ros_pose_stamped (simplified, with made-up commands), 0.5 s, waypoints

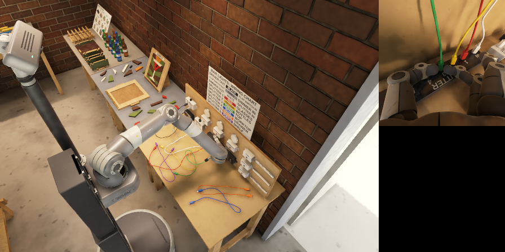R 756 15 906, 45 50 -74, -3 84 54, 10, tips 0 -19 159, 30 94 177, 0 14 160, -30 101 174. Base. Camera 19 -713 2280, 38 56 -74, 83 -56 0
pose: {position: {x: 0.7557, y: 0.0146, z: 0.9057}, orientation: {x: 0.051, y: 0.932, z: 0.279, w: 0.225}}
gripper: {position: 0.0099}
thumb: {thumb_x: 0.0000, thumb_y: -0.0195, thumb_z: 0.1587}
index: {index_x: 0.0303, index_y: 0.0941, index_z: 0.1765}
middle: {middle_x: 0.0000, middle_y: 0.0137, middle_z: 0.1603}
ring: {ring_x: -0.0303, ring_y: 0.1005, ring_z: 0.1744}
base: {forward: 0.0000, left: 0.0000, turn_left: 0.000}

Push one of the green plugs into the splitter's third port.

pose: {position: {x: 0.7481, y: 0.0166, z: 0.8998}, orientation: {x: 0.061, y: 0.926, z: 0.292, w: 0.232}}
gripper: {position: 0.0000}
thumb: {thumb_x: 0.0000, thumb_y: -0.0033, thumb_z: 0.1496}
index: {index_x: 0.0303, index_y: 0.1143, index_z: 0.1649}
middle: {middle_x: 0.0000, middle_y: -0.0082, middle_z: 0.1453}
ring: {ring_x: -0.0303, ring_y: 0.1162, ring_z: 0.1636}
base: {forward: -0.0002, left: 0.0000, turn_left: 0.000}
